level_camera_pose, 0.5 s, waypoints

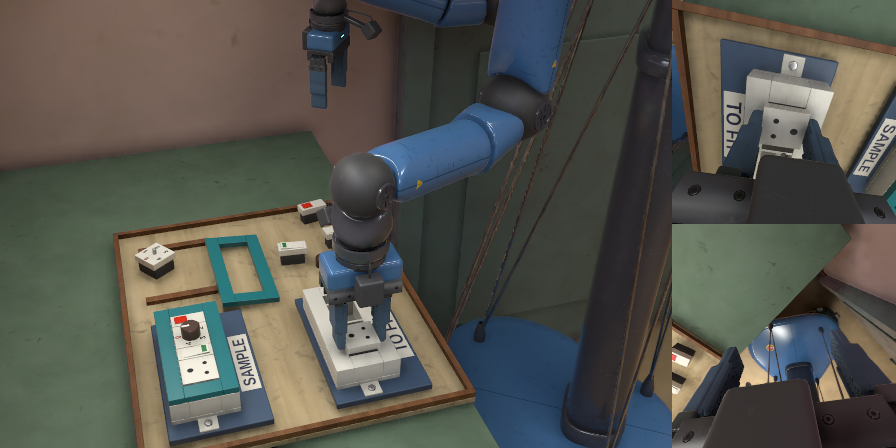R -14 618 1402, 0 100 0, 34 0 94, 94. L 29 698 812, 0 100 1, -96 0 -28, 44. Base. Camera 775, 0 55 84, 100 0 0
R497655601500600500534500594094 L507675453500600501404500472044 B500500500

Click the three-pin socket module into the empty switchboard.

L507679453500600501404500472034
